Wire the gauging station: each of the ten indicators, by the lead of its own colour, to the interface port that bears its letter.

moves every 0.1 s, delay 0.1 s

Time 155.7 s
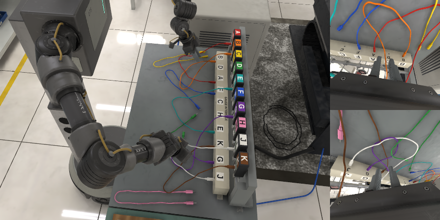C553 R524763395535587536428500570022e461668335 L546757527549587492518500598022e508682592

R500503527500479500500e522499513 L499505558
R499504526500479500500 L500505558500497500500
R500503526500479500500 L499504555
R499504525500479500500 L499503551500497500500e469487533
R499503525500479500500 L499502539
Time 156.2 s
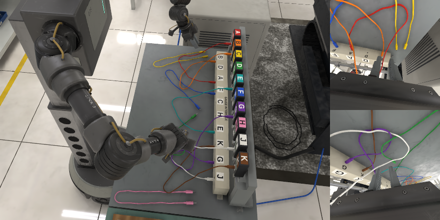C553 R524765407522587545410500544022e471668341 L546759552549587493514499599022e491678614

R499504524500480500500 L500502527
R500503520500484500500 L500502514
R500502514500488501500
R500501509500493500500
R499500505500496500500
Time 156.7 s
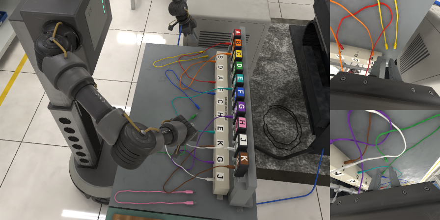C553 R524767417507587549401500514022e480669349 L546760564549587494513500599022e484675621

R498500502500498500500
R499500501
hold
hold
hold
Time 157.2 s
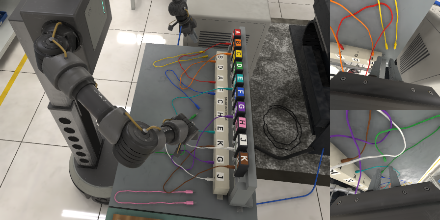C553 R523767418506587549401500512022e482669350 L545760564549587494512500599022e484675621

R498495504495500501478
R495490508489500502500
R492485512483501502500
R491486513481501502500e529478528 L500500501
R494500514484501501500
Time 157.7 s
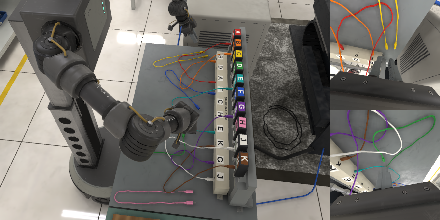C553 R521763421504593536401500513000e486665354 L546759564549587494512499599022e484675621

R497519513490500501500
R499536511495500501500
R500543510
R501546511
R502544511500500500518
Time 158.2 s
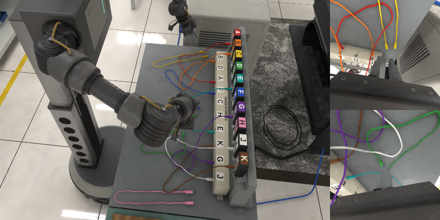C553 R520773427503597523401500513000e495669366 L546760564549587494512500599022e484675621

R508531508
R514518504e505511515
R513511502e504506511
R507512501e502506508
R501509501e500506504
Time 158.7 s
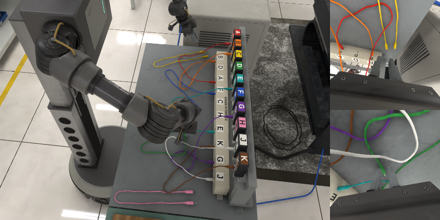C553 R525787430503597523401500513018e497679374 L546760564549587494512500599022e484675621

R498507501500500500482e500504503
hold
hold
hold
hold
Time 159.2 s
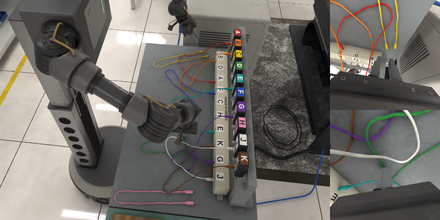C553 R525787430504597523401501513000e497679375 L545759564549587494512500599022e484675621

hold
hold
R498501499
R498495498501500501522
R498485495
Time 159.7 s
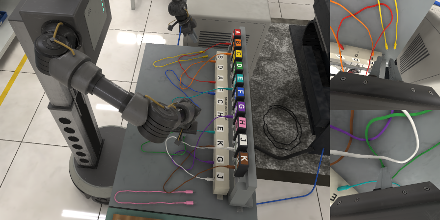C553 R525787430504597523401501513000e497679375 L545760564549587494512500599022e484675621

R499477494
R498478494
R499484496
R499491498
R500495499
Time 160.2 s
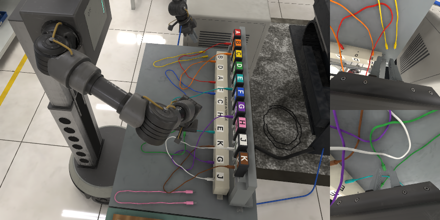C553 R524779428503597524401500513022e496674370 L545759564549587494512500599022e484675621

hold
hold
hold
R502505502502501500500
R505511505504501499500
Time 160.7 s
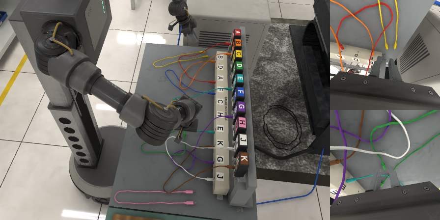C553 R524778428503597524401500513022e496673369 L546759564549587494512500599022e484675621

R505519507504501499500
R504522508503501499500
R502521507
R501516505e502511510
R500509503e502504506
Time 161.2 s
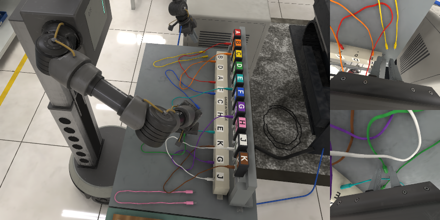C553 R526787431505596529401500515022e495680372 L546759564549587494512500599022e484675621

hold
hold
R499500500500500500478
hold
hold
hold
